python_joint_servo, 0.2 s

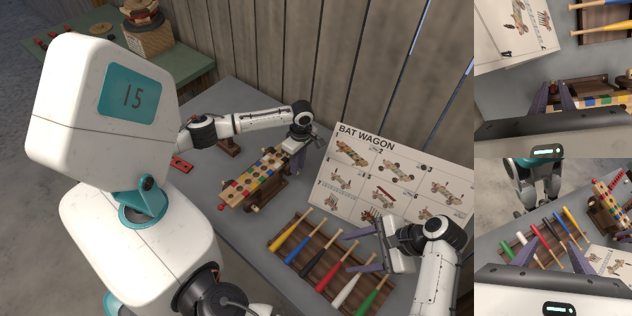R joints 77 68 -74 86 120 -97 62, 414 -319 151, -23 53 -82, 70 68 24, 73. L joints 82 -9 -72 33 71 -94 129, 590 -6 93, -1 -1 -100, -100 1 1, 26. Torso joints 328. Base. Camera 2 -402 987, 41 50 -76, 71 -70 -9
right.servo_j([1.337, 1.189, -1.285, 1.495, 2.091, -1.694, 1.077])
right.gripper.move(0.073)
left.servo_j([1.440, -0.154, -1.262, 0.576, 1.237, -1.640, 2.259])
left.gripper.move(0.026)
torso.move(0.328)
base.move(0.000, 0.000, 0.000)

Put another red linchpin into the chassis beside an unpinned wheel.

left.servo_j([1.448, -0.152, -1.258, 0.583, 1.238, -1.651, 2.263])
